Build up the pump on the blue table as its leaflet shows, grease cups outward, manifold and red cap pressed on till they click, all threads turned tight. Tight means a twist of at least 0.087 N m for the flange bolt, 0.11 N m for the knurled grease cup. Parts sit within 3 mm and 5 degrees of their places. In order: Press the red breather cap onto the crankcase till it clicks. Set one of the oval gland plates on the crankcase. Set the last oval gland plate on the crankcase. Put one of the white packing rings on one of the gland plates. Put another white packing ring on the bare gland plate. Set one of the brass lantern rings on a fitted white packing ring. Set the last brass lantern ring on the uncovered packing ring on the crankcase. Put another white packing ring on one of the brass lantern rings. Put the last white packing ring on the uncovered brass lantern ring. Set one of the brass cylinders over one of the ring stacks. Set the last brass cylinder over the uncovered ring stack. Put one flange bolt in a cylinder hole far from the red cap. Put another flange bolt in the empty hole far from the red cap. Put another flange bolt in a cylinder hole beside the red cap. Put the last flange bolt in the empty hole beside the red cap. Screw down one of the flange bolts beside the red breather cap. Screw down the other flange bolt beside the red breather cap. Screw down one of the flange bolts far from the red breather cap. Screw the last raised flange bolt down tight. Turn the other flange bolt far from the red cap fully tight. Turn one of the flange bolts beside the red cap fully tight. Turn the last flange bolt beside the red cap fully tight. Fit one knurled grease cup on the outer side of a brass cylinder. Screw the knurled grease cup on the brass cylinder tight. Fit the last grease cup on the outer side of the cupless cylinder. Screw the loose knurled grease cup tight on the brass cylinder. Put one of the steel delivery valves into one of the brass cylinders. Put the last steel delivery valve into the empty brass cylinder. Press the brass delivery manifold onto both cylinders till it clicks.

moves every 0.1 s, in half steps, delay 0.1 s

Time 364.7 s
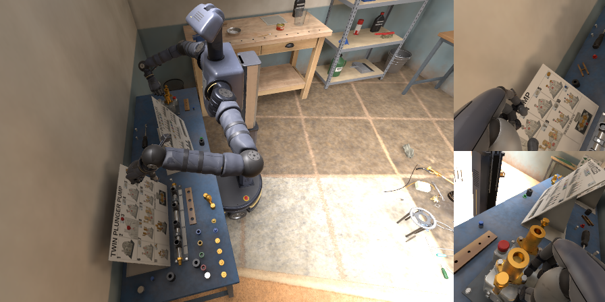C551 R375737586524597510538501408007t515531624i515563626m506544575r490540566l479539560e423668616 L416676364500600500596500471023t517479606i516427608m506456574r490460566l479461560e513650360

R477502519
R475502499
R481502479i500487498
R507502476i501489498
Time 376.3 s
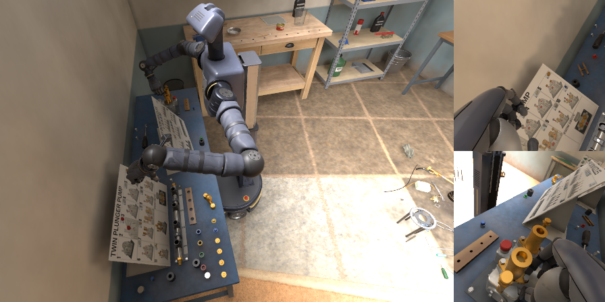C551 R375737588524597510538500407009t515531624i515567627m506544575r490540566l479539560e423668616 L416676364500600500596500471023t517479606i516427608m506456574r490460566l479461560e514650360

R475502499i500492498
R482504481i500488497
R507502476i501489497
R529500484i500498499
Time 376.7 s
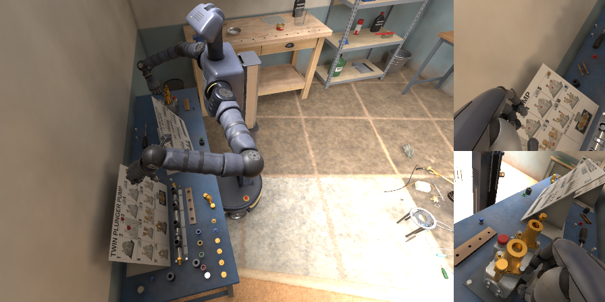C551 R371738586524597510538500407006t515531624i515561625m506544575r490540566l479539560e421669614 L415676364500600500596500471023t517479606i516427608m506456574r490460566l479461560e514650360

R526498507i500501501
R507498525i499503501
R487500527
R477502519
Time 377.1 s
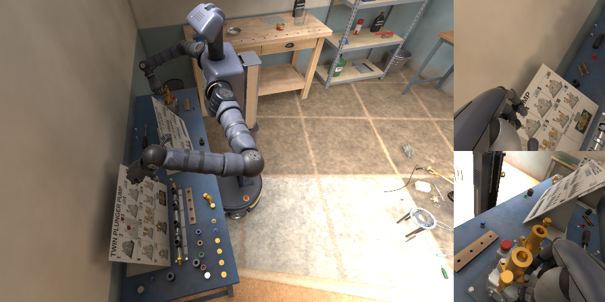C551 R375737588524597510538500407009t515531624i515567626m506544575r490540566l479539560e423668616 L416676364500600500596500471023t517479606i516427608m506456574r490460566l479461560e514650360

R475502499i501492499
R482502481i502488498
R507502476i502490498
R530500479i500498499
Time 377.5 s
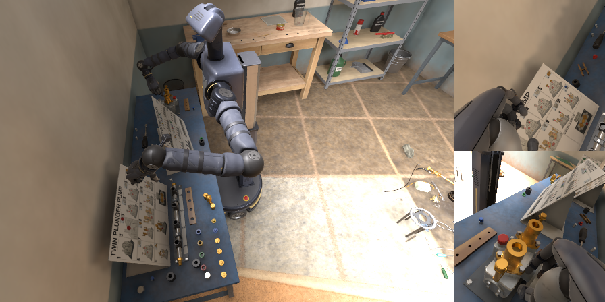C551 R371737586524597510538500407006t515531624i516561625m506544575r490540566l479539560e421670614 L415676364500600500596500471023t517479606i516427608m506456574r490460566l479461560e514650360

R529498490i499502500
Ri499503501
hold
R498502500
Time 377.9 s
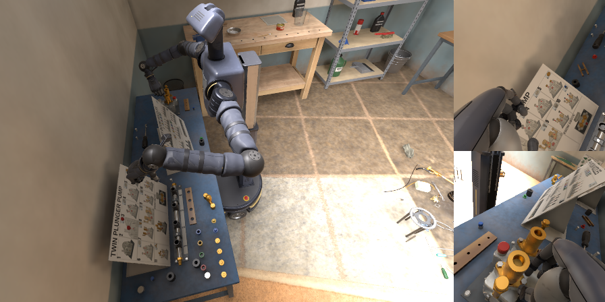C551 R376737584524597511538501407006t515531624i515562625m506544575r490540566l479539560e424669616 L416676364500600500596500471023t517479606i516427608m506456574r490460566l479461560e513650360

hold
hold
R499500515
R494500530
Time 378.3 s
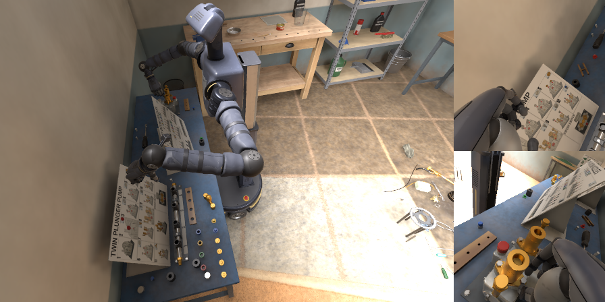C551 R375737585524597510538500407007t515531624i515562626m506544575r490540566l479539560e423669616 L415676364500600500596500471023t517479606i516427608m506456574r490460566l479461560e513650360

R486500530e491496496
R479502519e483498489
R477502499i501491498
R484502481i502488498
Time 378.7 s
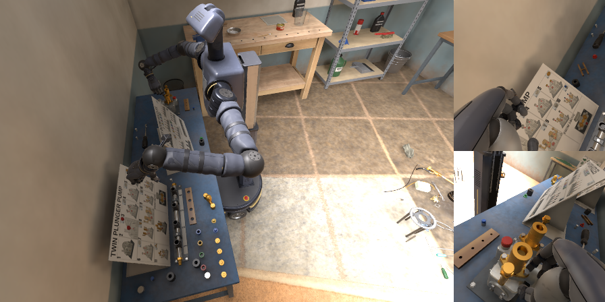C551 R372737588524597510538500407011t515531624i514570627m506544575r490540566l479539560e421669614 L416676363500600500596500471023t517479606i516427608m506456574r490460566l479461560e514650360

R507502476i502490498
R529500484i500498500
R526498507i499502500
R507498525
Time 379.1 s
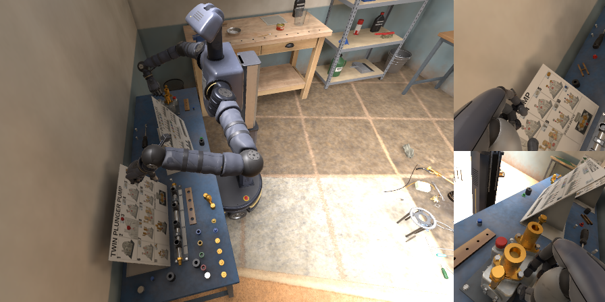C551 R375738585524597511538501408005t515531624i516560625m506544575r490540566l479539560e423668616 L415676364500600500596500471023t517479606i516427608m506456574r490460566l479461560e513650360

R488500529i500502500
R478502521
R477502499i501492499
R483504479i501488498
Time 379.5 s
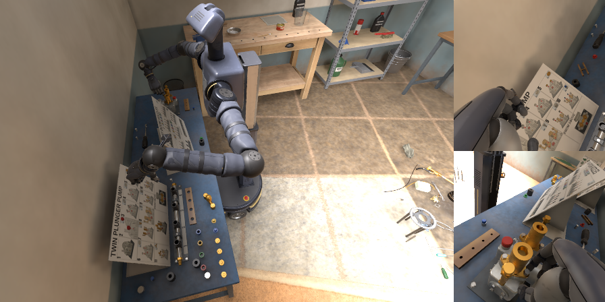C551 R372737589524597510538500407011t515531624i514572627m506544575r490540566l479539560e421669614 L416676363500600500596500471023t517479606i516427608m506456574r490460566l479461560e514650360

R507502476i501489498
R529498484i500497499
R526498507i500501500
R505500525
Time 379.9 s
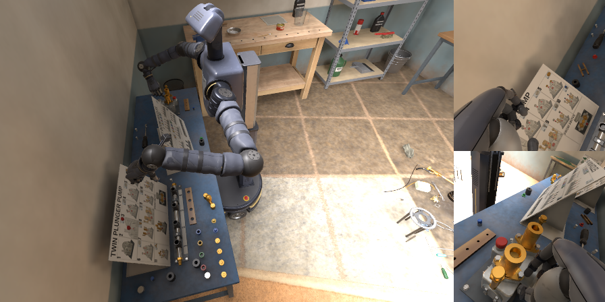C551 R375738585524596511538501408006t515531624i516560625m506544575r490540566l479539560e423668616 L415676364500600500596500471023t517479606i516427608m506456574r490460566l479461560e513650360

R487500527i500502501
R477502519
R475504499i500492499
R482504481i501488498
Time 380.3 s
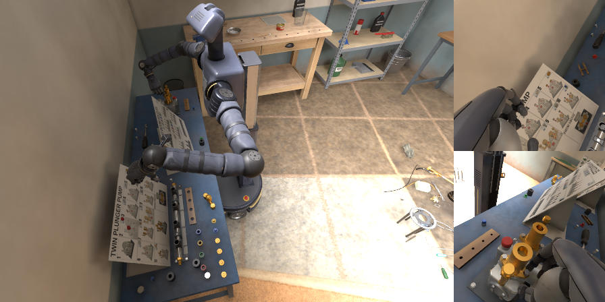C551 R372737588524597510538500407011t515531624i515571627m506544575r490540566l479539560e421669614 L416676363500600500596500471023t517479606i516427608m506456574r490460566l479461560e514650360

R509502476i501490498
R531498483i500498499
R526498507i500501500
R505498525i500503500
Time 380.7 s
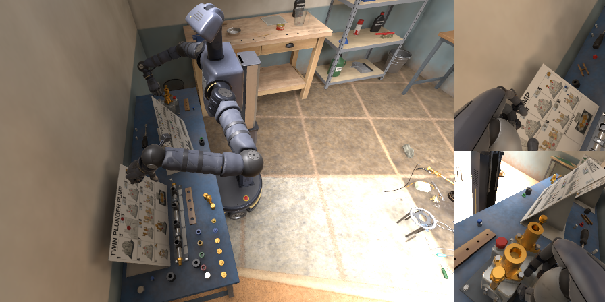C551 R375738585524597511538501408006t515531624i516560625m506544575r490540566l479539560e423669616 L415676364500600500596500471023t517479606i516427608m506456574r490460566l479461560e513650360

R487502527
R477502519
R475502499i500492499
R482502481i501488498
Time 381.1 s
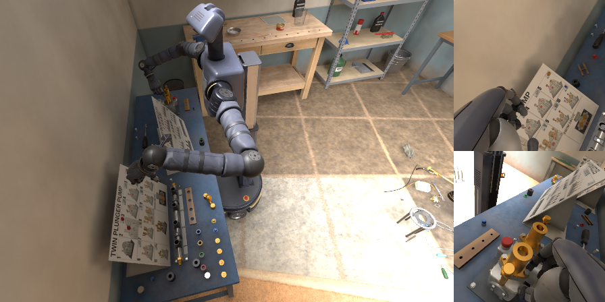C551 R372737588524597510538500407011t515531624i515571626m506544575r490540566l479539560e421670614 L416676363500600500596500471023t517479606i516427608m506456574r490460566l479461560e514650360

R509502476i501490498e501494504
R531500483i500498500
R526498507i500502501
R505498525
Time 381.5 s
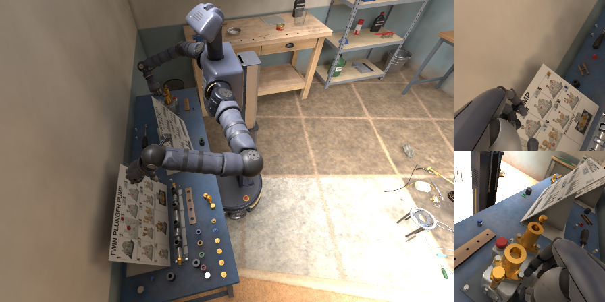C551 R375738585524597511538501408006t515531624i516560625m506544575r490540566l479539560e423668616 L415676364500600500596500471023t517479606i516427608m506456574r490460566l479461560e513650360

R485500528i500501500
R477502519i500497499
R477504499i500492498
R484504481i501488498
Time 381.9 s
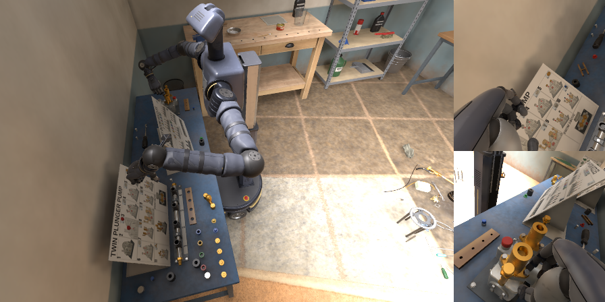C551 R372737589524597510538500407011t515531624i514571627m506544575r490540566l479539560e421669614 L416676363500600500596500471023t517479606i516427608m506456574r490460566l479461560e514650360

R507502476i501490498
R529498484i500497500
R526498507i500501500
R505498525i500503501
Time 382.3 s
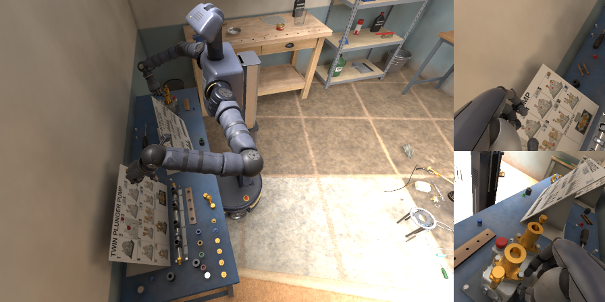C551 R375738585524596511538501408006t515531624i516560625m506543575r490540566l479539560e423668616 L415676364500600500596500471023t517479606i516427608m506456574r490460566l479461560e513650360

R487500527
R477502519i500497499
R475504499i500492498
R482502481i501488497
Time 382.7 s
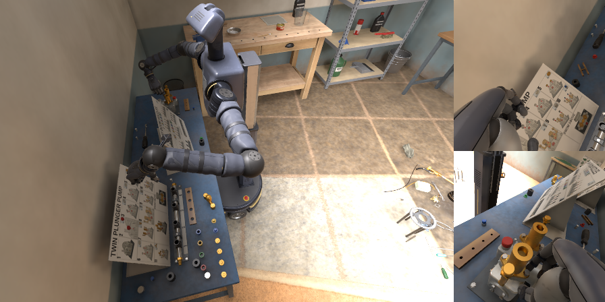C551 R372737589524597510538500407011t515531624i514571627m506544575r490540566l479539560e421669614 L416676363500600500596500471023t517479606i516427608m506456574r490460566l479461560e514650360

R509502476i501490498
R531500481500500500500i500498500
R529498490i500501501
Ri500503501
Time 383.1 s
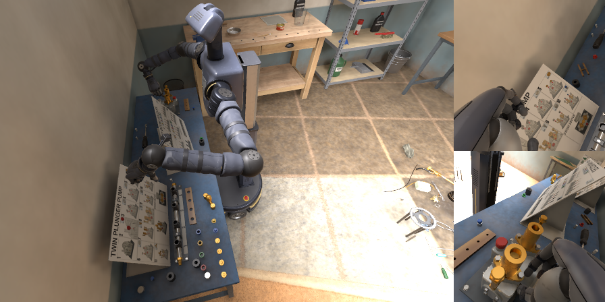C551 R375738585524596510538501407006t515531624i516560625m506543575r490540566l479539560e423669616 L415676364500600500596500471023t517479606i516427608m506456574r490460566l479461560e513650360

hold
hold
hold
hold
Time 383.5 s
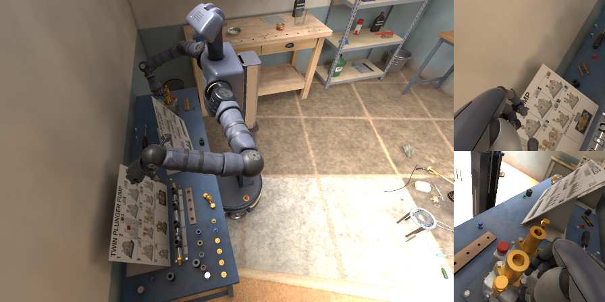C551 R375738584524597510538500407007t515531624i516562626m506544575r490540566l479539560e423669616 L415676364500600500596500471023t517479606i516427608m506456574r490460566l479461560e513650360

R499500516
R494500530
R486500530
R479502519
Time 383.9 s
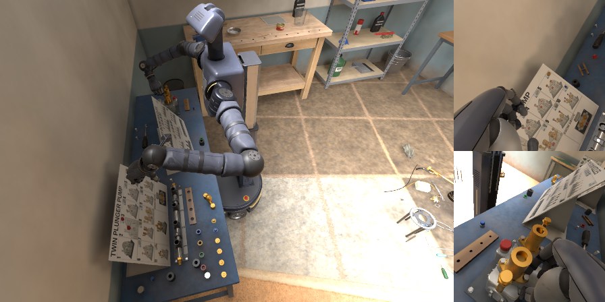C551 R375737588524597510538500407009t515531624i515568627m506544575r490540566l479539560e423669615 L416676364500600500596500471023t517479606i516427608m506456574r490460566l479461560e514650360

R477502499i500491498
R484502481i500487497
R507502476i501489498e501494504
R529500484i500498500
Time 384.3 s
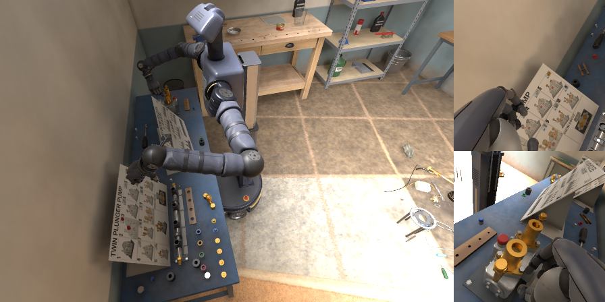C551 R371738586524597510538500407006t515531624i516561625m506544575r490540566l479539560e421670614 L415676364500600500596500471023t517479606i516427608m506456574r490460566l479461560e514650360

R526498507i500502501
R507498525
R488500529i500502500
R478502521
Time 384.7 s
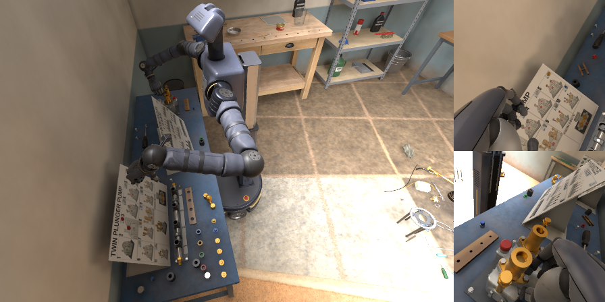C551 R375737588524597510538500407009t515531624i515567627m506544575r490540566l479539560e423668616 L416676364500600500596500471023t517479606i516427608m506456574r490460566l479461560e513650360

R475502499i500492498
R481502479i501487498
R507502476i501489498
R529500484i500497499
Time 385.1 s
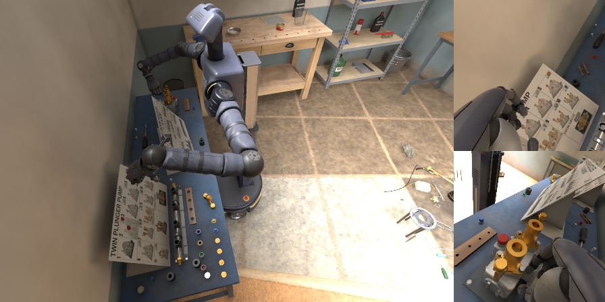C551 R371738586524596510538500407006t515531624i515561625m506543575r490540566l479539560e421670614 L415676364500600500596500471023t517479606i516427608m506456574r490460566l479461560e513650360

R526498507i500502500
R507498525
R487500527i500502501
R477502519
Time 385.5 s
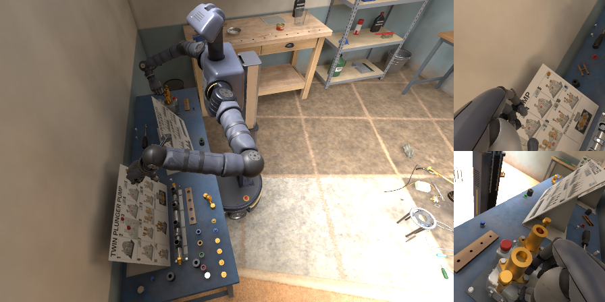C551 R375737588524597510538500407009t515531624i515567626m506544575r490540566l479539560e423669616 L416676364500600500596500471023t517479606i516427608m506456574r490460566l479461560e513650360

R475504499i500492499
R484504481i501488498
R509502476i501489498
R529498484i500498499
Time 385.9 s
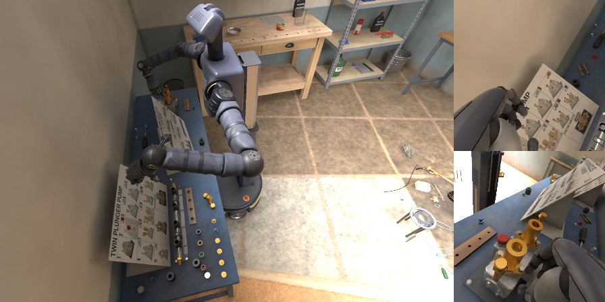C551 R371738586524597510538500407006t515531624i515562626m506544575r490540566l479539560e421670614 L415676364500600500596500471023t517479606i516427608m506456574r490460566l479461560e513650360

R526498507i500501500
R505498525i500503500
R487502527
R477502519
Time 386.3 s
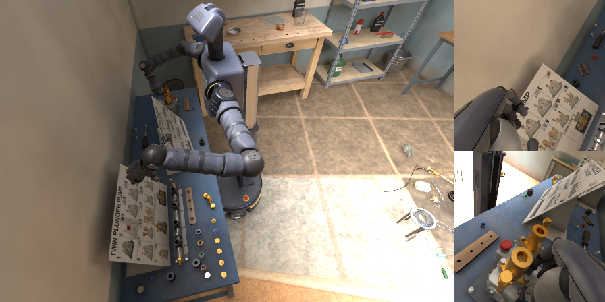C551 R375737588524597510538500407009t515531624i515567626m506544575r490540566l479539560e423669615 L416676364500600500596500471023t517479606i516427608m506456574r490460566l479461560e513650360

R475502499i500492499
R482502481i500488498
R507502476i501489498
R529500484i500497500e520486518
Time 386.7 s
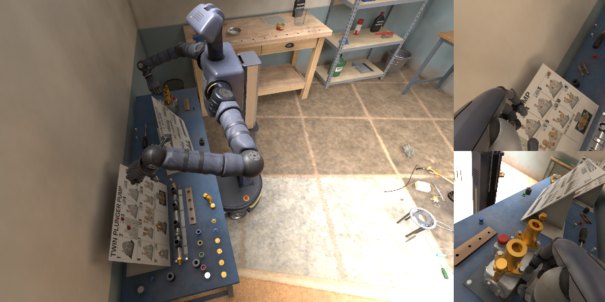C551 R371738586524597510538500407006t515531624i515562625m506543575r490540566l479539560e421670614 L415676364500600500596500471023t517479606i516427608m506456574r490460566l479461560e513650360

R526498507i500501500
R507498525i500503501
R487500527
R477502519
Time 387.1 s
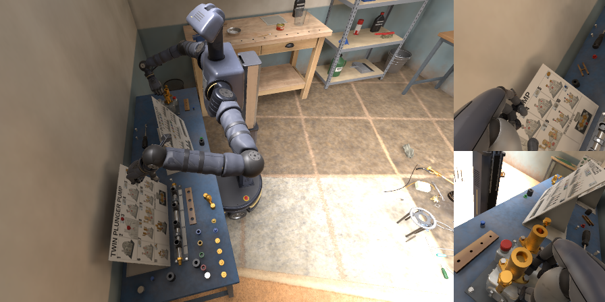C551 R375737588524597510538500407009t515531624i515567626m506544575r490540566l479539560e423668616 L416676364500600500596500471023t517479606i516427608m506456574r490460566l479461560e513650360

R475504499i500492498
R482504481i500488497
R507502476i501489497
R529498484i500498500
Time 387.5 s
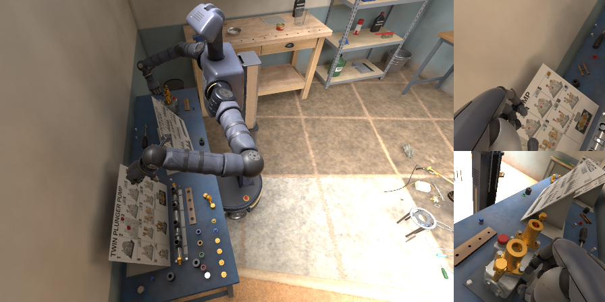C551 R371738586524596510538500407006t515531624i515561625m506544575r490540566l479539560e421670614 L415676364500600500596500471023t517479606i516427608m506456574r490460566l479461560e513650360

R526498507i500501501
R507498525i499503501
R487502527i500501500
R477504519
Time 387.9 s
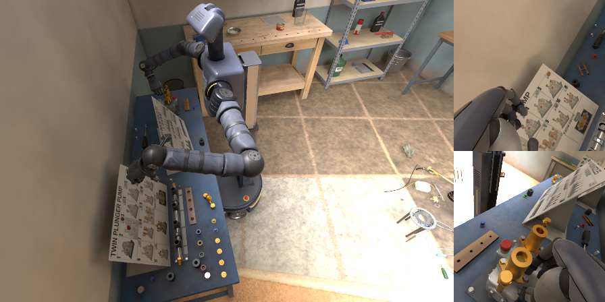C551 R375737588524597510538500407009t515531624i515567626m506544575r490540566l479539560e423669616 L416676364500600500596500471023t517479606i516427608m506456574r490460566l479461560e513650360

R475504499i501492499
R482502481i501488498
R509500476i501490498
R531500481i500498499
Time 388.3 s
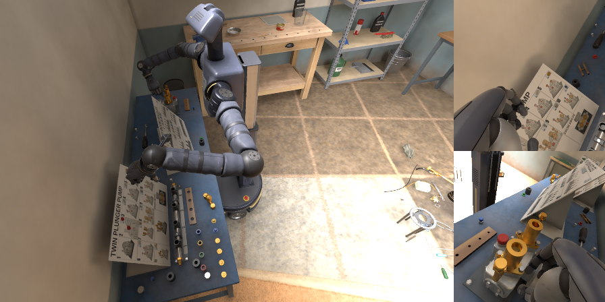C551 R371738586524597510538500407006t515531624i515561625m506544575r490540566l479539560e421670614 L415676364500600500596500471023t517479606i516427608m506456574r490460566l479461560e513650360

R529498492i500502500
R511498496
hold
hold
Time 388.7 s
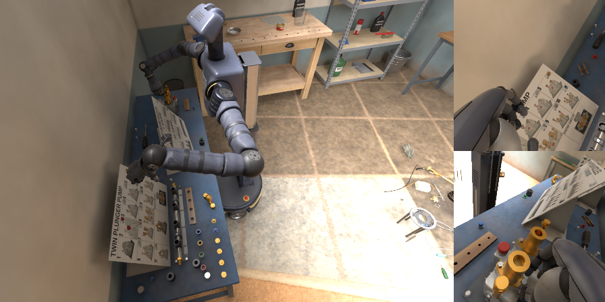C551 R376737584524597510538501407006t515531624i516562625m506544575r490540566l479539560e424669616 L416676364500600500596500471023t517479606i516427608m506456574r490460566l479461560e513650360

hold
hold
R499500516
R494500530
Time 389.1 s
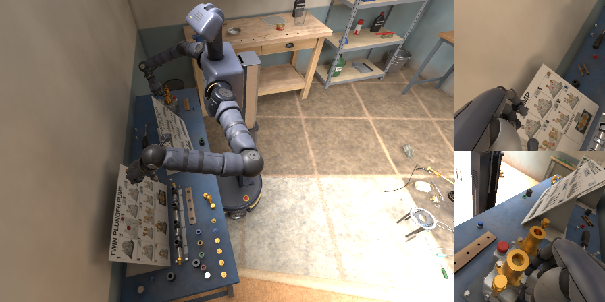C551 R375738585524597510538500407006t515531624i516562625m506544575r490540566l479539560e423669616 L415676364500600500596500471023t517479606i516427608m506456574r490460566l479461560e513650360

R486500530
R479502519
R477502499i500492499
R484504481i501488498
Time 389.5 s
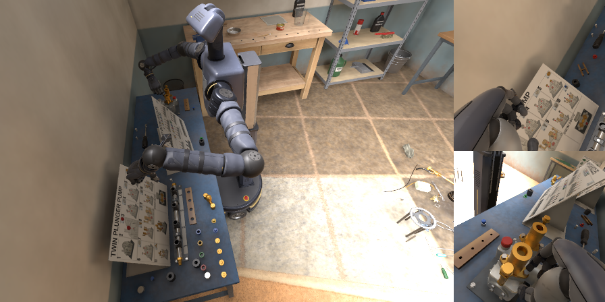C551 R372737588524597510538500407011t515531624i515571626m506544575r490540566l479539560e421670614 L416676363500600500596500471023t517479606i516427608m506456574r490460566l479461560e514650360

R507502476i501490498e503496504
R529498484i500498500e522484520
R526498509i500502501
R507500525
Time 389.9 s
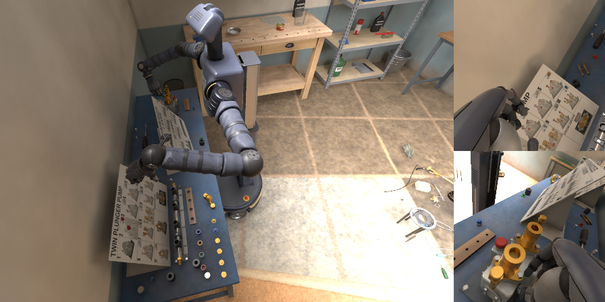C551 R375738585524596510538501407006t515531624i516560625m506544575r490540566l479539560e423668616 L415676364500600500596500471023t517479606i516427608m506456574r490460566l479461560e513650360

R487500527i500501500
R477502519
R475502499i500492498
R484502481i501488497
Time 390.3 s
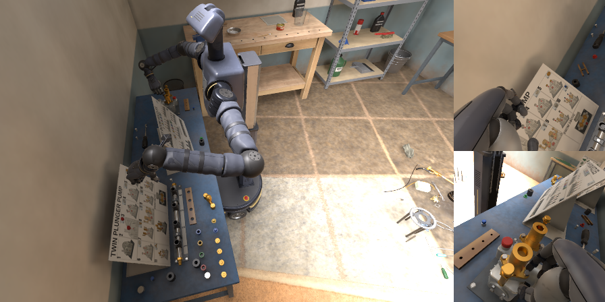C551 R372737588524597510538500407011t515531624i514571627m506544575r490540566l479539560e421669614 L416676363500600500596500471023t517479606i516427608m506456574r490460566l479461560e514650360

R509502476i501490498
R529500484i500498500
R524498507i500502501
R505498525
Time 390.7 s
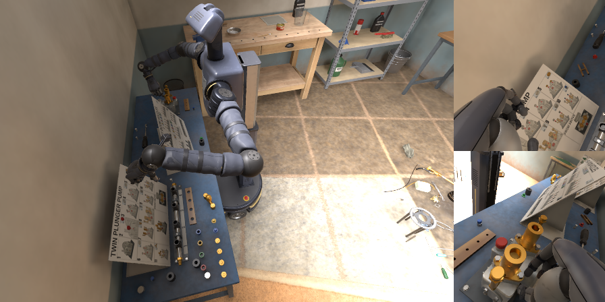C551 R375738585524596510538501407006t515531624i516560625m506544575r490540566l479539560e423669616 L415676364500600500596500471023t517479606i516427608m506456574r490460566l479461560e513650360

R487502527i500501500
R480502521
R477504499i501491498
R484502481i501488498
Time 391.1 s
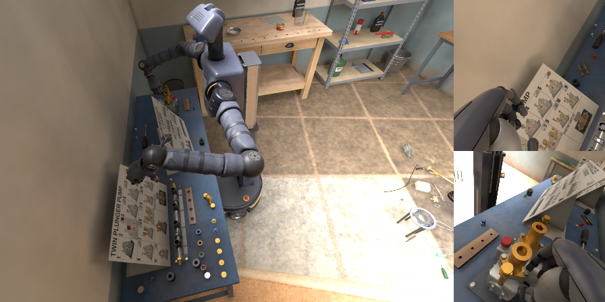C551 R372737588524597510538500407011t515531624i514571627m506544575r490540566l479539560e421670614 L416676363500600500596500471023t517479606i516427608m506456574r490460566l479461560e514650360

R509502476i501490498
R531500481i500499500
R529498492i500502501
hold
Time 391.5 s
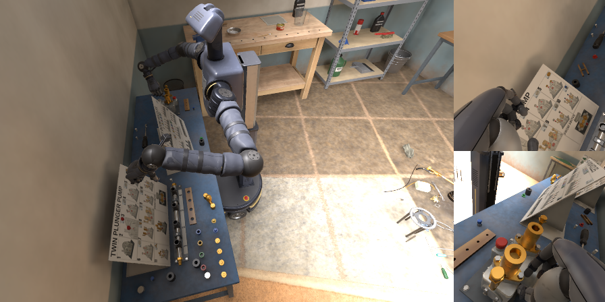C551 R375738585524596510538501407006t515531624i516560625m506544575r490540566l479539560e424669616 L415676364500600500596500471023t517479606i516427608m506456574r490460566l479461560e513650360

hold
hold
hold
hold
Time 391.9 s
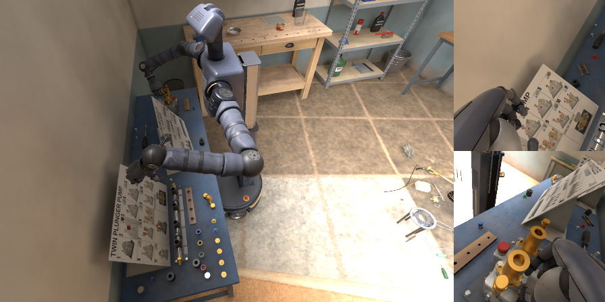C551 R375738585524596510538500407006t515531624i516562626m506544575r490540566l479539560e424669616 L415676364500600500596500471023t517479606i516427608m506456574r490460566l479461560e513650360

R500480500
R499458496
R504434481
R510422461e507470513
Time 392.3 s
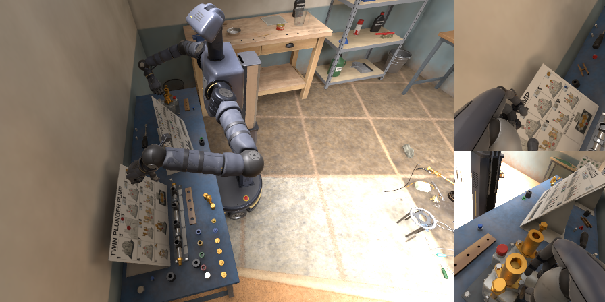C551 R375732584524597510538500407006t515531624i516562626m506544575r490540566l479539560e425666617 L415676364500600500596500471023t517479606i516427608m506456574r490460566l479461560e513650360

R515428434e499476506
R518452419
R515502436
R509548463
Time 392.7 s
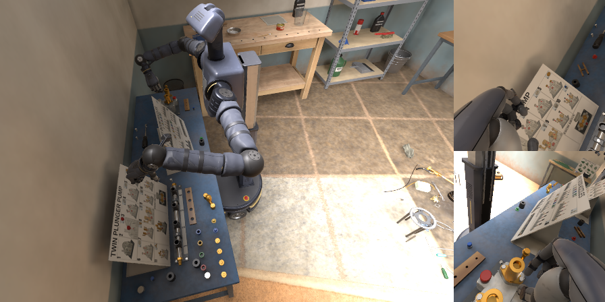C551 R378719570524597510538501408006t515531624i516562626m506544575r490540566l479539560e424664618 L416676364500600500596500471023t517479606i516427608m506456574r490460566l479461560e513650360

R503566487
R500558498498500500500
R500542500
R502528500
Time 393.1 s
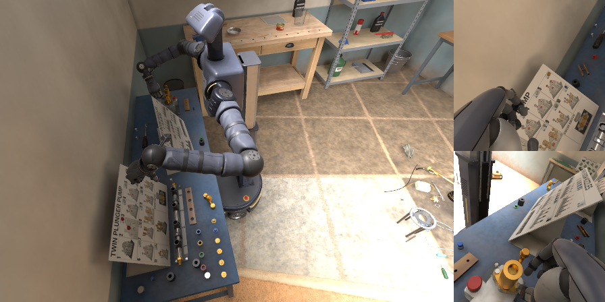C551 R379731567524597510538500407006t515531624i516562626m506544575r490540566l479539560e423668616 L415676364500600500596500471023t517479606i516427608m506456574r490460566l479461560e513650360

R500514500
hold
hold
hold
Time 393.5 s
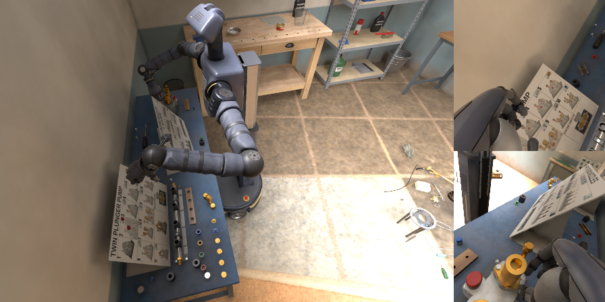C551 R379734567524597510538500407006t515531624i516562626m506544575r490540566l479539560e423669615 L415676364500600500596500471023t517479606i516427608m506456574r490460566l479461560e513650360

R502510500
R502520502
R500518502
hold
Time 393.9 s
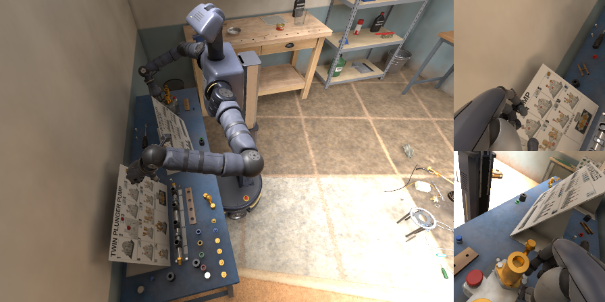C551 R379737567524597510538500407006t515531624i516562626m506544575r490540566l479539560e423670615 L415676364500600500596500471023t517479606i516427608m506456574r490460566l479461560e513650360

hold
hold
R499498515
R494500528
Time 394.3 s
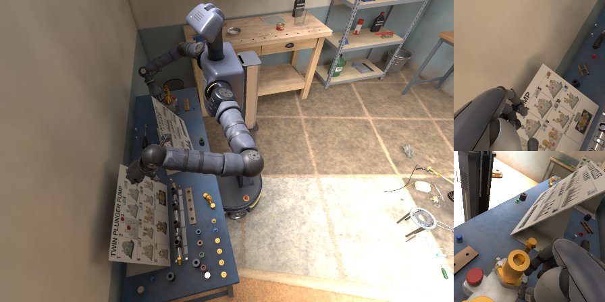C551 R379737568524597510538500408006t515531624i516562626m506544575r490540566l479539560e423670615 L415676364500600500596500471023t517479606i516427608m506456574r490460566l479461560e513650360

R488500529
R482502520i500497499
R477502499i501492498
R480502482i501487497
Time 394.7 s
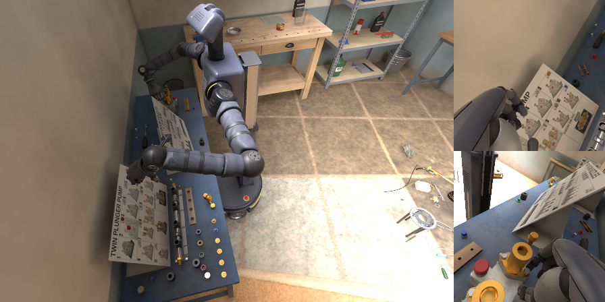C551 R376737571524597510538500408011t515531624i515570627m506544575r490540566l479539560e422671614 L416676363500600500596500471023t517479606i516427608m506456574r490460566l479461560e514650360

R505502476i501488497
R529500484i500496499
R526498507i500502501
R505498525e506486509
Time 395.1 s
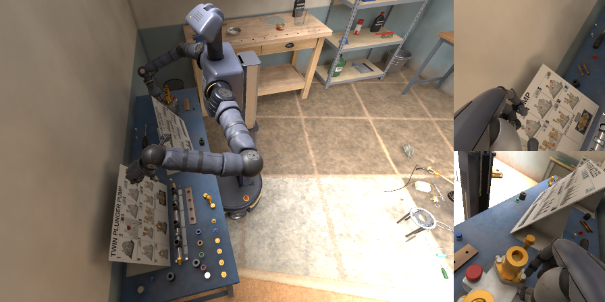C551 R379737568524597510538500407006t515531624i515561625m506544575r490540566l479539560e423670615 L415676364500600500596500471023t517479606i516427608m506456574r490460566l479461560e513650360

R488500529i500502501
R477502519
R475504497i500491498
R482502481i500487497
